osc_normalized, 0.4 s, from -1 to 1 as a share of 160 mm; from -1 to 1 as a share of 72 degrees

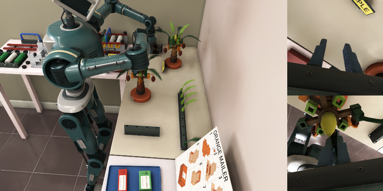R 309 73 1078, -17 -18 -97, 72 -70 0, 10. L 378 414 1011, 0 1 -100, 45 -89 -1, 35. Base. Camera 429 -978 1823, -5 75 -66, 100 7 0

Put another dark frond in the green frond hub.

[0.000, 0.000, 0.019, -0.001, -0.002, 0.003, 0.55, 0.000, 0.000, 0.000, 0.000, 0.000, 0.000, 0.37, 0.000, 0.000, 0.000]
